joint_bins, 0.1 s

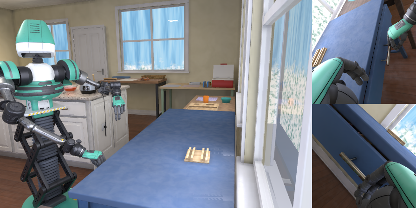R joints 58 17 -96 51 0 0 72, 590 4 724, 25 24 -94, 71 62 34, 0, tips 16 40 124, 24 50 125, 6 47 123, -10 42 61, -22 40 55. L joints 28 57 -26 111 65 -66 -3, 484 236 950, -1 0 -100, -82 57 1, 48, tips 15 -15 124, 24 -78 125, 7 -78 126, -10 -40 66, -21 -39 59. Torso joints 308. Base. Camera 1565 -769 1329, -59 78 -20, 80 60 -3

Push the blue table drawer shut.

128 126 127 125 128 129 128 0 128 128 128 128 128 128 128 128 128 128 128 128 128 128 128 128 128 128 128 128 128 128 128 128 128 128 128 128 128 128 128 128 128 128 128 128 128 128 128 128 128 128
